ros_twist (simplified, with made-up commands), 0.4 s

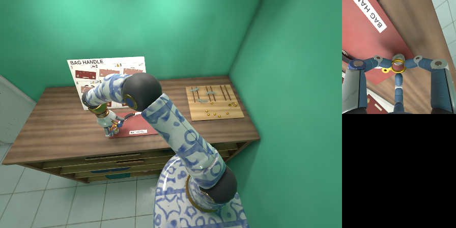R 401 423 42, -1 0 -100, -40 91 0, 31, tips 0 -25 132, 20 10 132, -20 11 131. Base. Head -6 56. Camera 11 144 711, 56 -6 -82, -10 -99 0

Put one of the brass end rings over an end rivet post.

twist: {linear: {x: 0.000, y: -0.001, z: -0.007}, angular: {x: 0.00, y: 0.00, z: 0.00}}
gripper: {position: 0.016}
thumb: {thumb_x: 0.000, thumb_y: 0.000, thumb_z: 0.000}
index: {index_x: 0.000, index_y: 0.000, index_z: 0.000}
middle: {middle_x: -0.003, middle_y: 0.002, middle_z: 0.001}
cmd_vel: {linear: {x: 0.000, y: 0.000}, angular: {z: 0.000}}
head: {pan: 0.00, tilt: 0.00}
